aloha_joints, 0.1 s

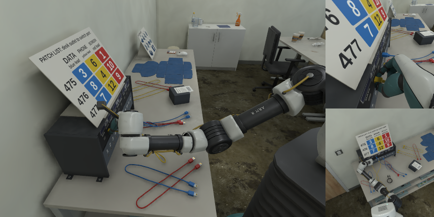R joints 46 20 61 -36 -92 122, 567 -559 183, 49 -39 -78, -62 -78 0, 2, tips 11 36 123, 17 62 126, 6 45 63, -10 43 56, -22 42 51. Torso joints 376. Base. Camera 647 26 683, -39 -71 -58, -87 48 0
[0.803, 0.352, 1.072, -0.620, -1.612, 2.136, 0.02, 0.011, 0.036, 0.123, 0.017, 0.062, 0.126, 0.006, 0.045, 0.063, -0.010, 0.043, 0.056, -0.022, 0.042, 0.051, 0.376, 0.000, 0.000, 0.000]

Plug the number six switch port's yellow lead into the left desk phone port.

[0.788, 0.350, 1.107, -0.625, -1.632, 2.130, 0.10, 0.013, 0.029, 0.123, 0.015, 0.068, 0.125, 0.006, 0.044, 0.064, -0.010, 0.042, 0.058, -0.022, 0.041, 0.053, 0.376, 0.000, 0.000, 0.000]
